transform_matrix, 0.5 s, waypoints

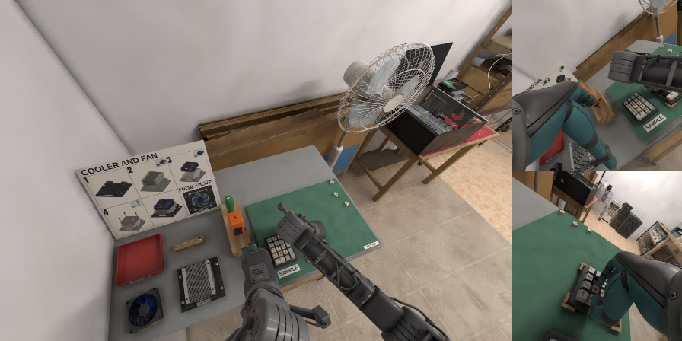R 434 -266 40, 1 2 -100, 1 -100 -2, 9, tips 17 29 106, 18 65 108, 6 43 74, -10 40 66. L 314 -52 247, 0 0 -100, -100 0 0, 96, tips 15 12 123, 21 -106 124, 4 -106 125, -13 -107 122. Base. Camera 231 -17 799, 57 -14 -81, -23 -97 0
right matrix: 1.000 0.014 0.009 0.434 0.014 -1.000 0.016 -0.266 0.009 -0.015 -1.000 0.040; gripper: 0.009; thumb: 0.017 0.029 0.106; index: 0.018 0.065 0.108; middle: 0.006 0.043 0.074; ring: -0.010 0.040 0.066
left matrix: 0.000 -1.000 -0.001 0.314 -1.000 0.000 0.000 -0.052 0.000 0.001 -1.000 0.247; gripper: 0.096; thumb: 0.015 0.012 0.123; index: 0.021 -0.106 0.124; middle: 0.004 -0.106 0.125; ring: -0.013 -0.107 0.122
base: 0.000 0.000 0.000

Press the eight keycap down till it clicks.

right matrix: 1.000 0.014 0.007 0.434 0.014 -0.999 0.043 -0.259 0.007 -0.043 -0.999 0.029; gripper: 0.010; index: 0.018 0.064 0.108; middle: 0.006 0.044 0.073; ring: -0.010 0.040 0.065
left matrix: 0.000 -1.000 0.000 0.314 -1.000 0.000 0.000 -0.053 0.000 0.000 -1.000 0.248
